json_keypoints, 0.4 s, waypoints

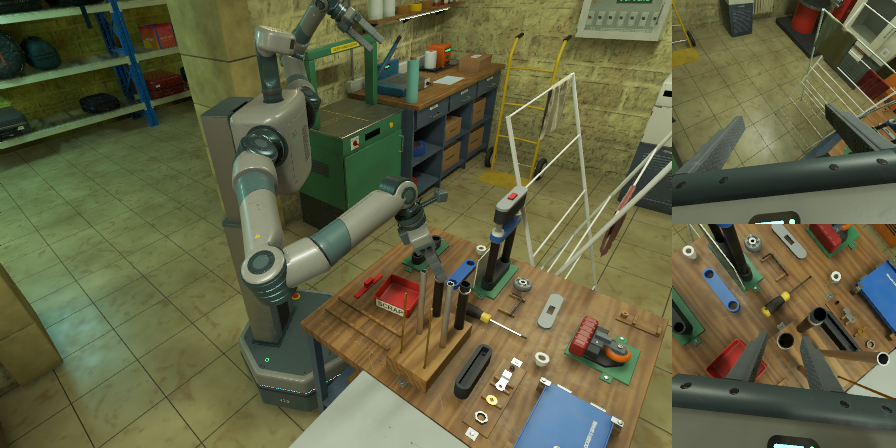R 601 -374 1036, 41 10 -91, 26 -96 1, 53. L 301 527 1427, 74 14 -66, 46 -82 34, 128. Base. Camera 566 -1174 1709, -23 80 -56, 97 23 -7
{"right": {"points": [552.2, -386.9, 1144.8, 591.7, -339.1, 1035.7, 610.9, -409.5, 1036.2]}, "left": {"points": [212.6, 510.5, 1506.6, 335.0, 466.8, 1452.1, 266.6, 588.2, 1402.1]}, "base": [0.0, 0.0, 0.000]}

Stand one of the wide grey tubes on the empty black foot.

{"right": {"points": [551.0, -386.7, 1128.6, 590.4, -338.9, 1019.6, 609.6, -409.3, 1020.1]}, "left": {"points": [212.6, 510.8, 1506.3, 335.1, 467.2, 1451.9, 266.7, 588.5, 1401.9]}, "base": [-0.1, 0.1, 0.000]}
